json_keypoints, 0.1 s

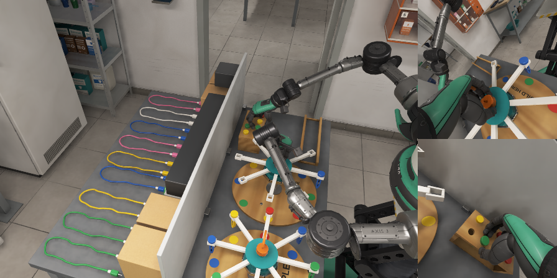R 572 -299 84, 1 0 -100, 100 9 1, 31, tips 15 23 124, 23 70 125, 6 70 125, -10 40 66, -22 39 59. L 457 -54 157, 1 -1 -100, 38 92 -1, 23, tips 17 -25 124, 23 -64 125, 3 -63 125, -12 -59 122, -28 -62 109. Base. Camera 451 790 1023, 22 -70 -68, -96 -29 -1
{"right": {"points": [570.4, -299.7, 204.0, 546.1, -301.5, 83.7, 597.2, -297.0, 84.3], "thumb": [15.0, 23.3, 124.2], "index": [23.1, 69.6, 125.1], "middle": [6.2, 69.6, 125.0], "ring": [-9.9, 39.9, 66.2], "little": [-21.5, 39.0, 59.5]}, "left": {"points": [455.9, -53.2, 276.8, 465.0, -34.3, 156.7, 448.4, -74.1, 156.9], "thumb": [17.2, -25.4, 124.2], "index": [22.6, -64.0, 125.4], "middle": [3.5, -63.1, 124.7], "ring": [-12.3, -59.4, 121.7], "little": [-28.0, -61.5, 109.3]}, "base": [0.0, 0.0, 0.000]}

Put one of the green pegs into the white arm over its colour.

{"right": {"points": [572.2, -300.2, 201.7, 550.0, -301.8, 81.5, 596.1, -297.8, 81.9], "thumb": [15.0, 28.3, 124.2], "index": [23.7, 66.9, 124.9], "middle": [6.2, 65.6, 124.9], "ring": [-9.9, 40.0, 65.6], "little": [-20.9, 38.9, 59.0]}, "left": {"points": [456.7, -52.8, 261.5, 462.2, -40.4, 141.4, 451.2, -66.4, 141.6], "thumb": [19.6, -64.5, 107.3], "index": [20.3, -43.1, 117.4], "middle": [4.1, -54.5, 121.3], "ring": [-12.3, -59.9, 121.7]}, "base": [0.0, -0.1, 0.000]}
